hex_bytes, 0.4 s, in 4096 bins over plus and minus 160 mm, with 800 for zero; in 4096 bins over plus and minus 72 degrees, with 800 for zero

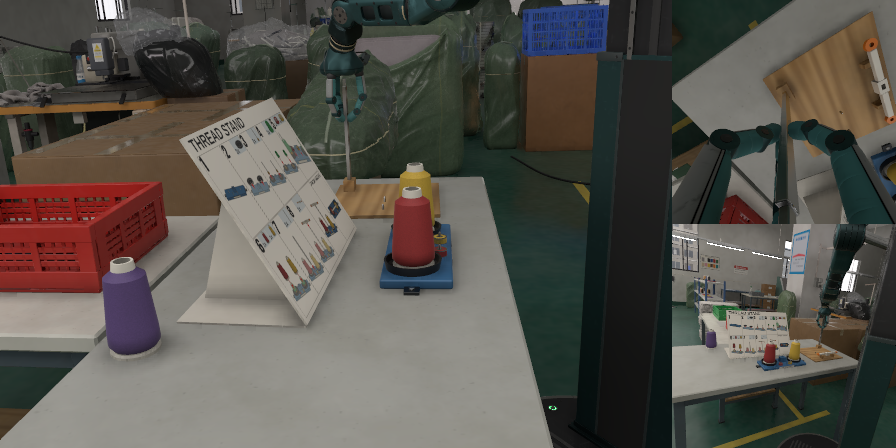R 7 220 1521, 0 100 0, 37 0 -93, 6, tips 0 -11 151, 11 6 153, -9 5 151. Base. Camera 1145, -2 30 95, 100 6 0

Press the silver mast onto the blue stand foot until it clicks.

7FE7F863F800800800EEA8008187F57E77F47E88277F37E6800800800
